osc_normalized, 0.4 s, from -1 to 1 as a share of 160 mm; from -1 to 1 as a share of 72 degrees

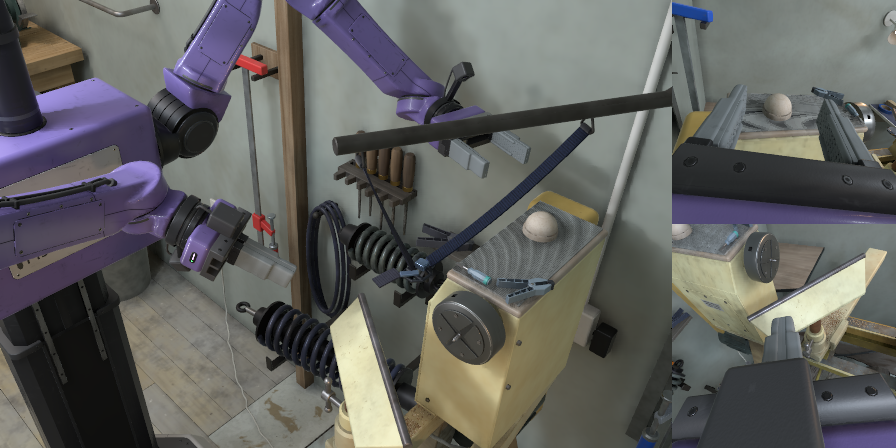R 461 132 1204, 79 46 -41, 50 -87 0, 0. L 539 505 1250, 96 -26 -5, -26 -97 0, 72. Camera 946 -262 1739, -57 57 -59, 71 70 0

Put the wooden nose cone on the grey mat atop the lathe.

[0.000, 0.000, 0.000, 0.000, 0.000, 0.000, 0.99, -0.050, 0.013, 0.022, 0.000, 0.000, 0.000, -0.53]
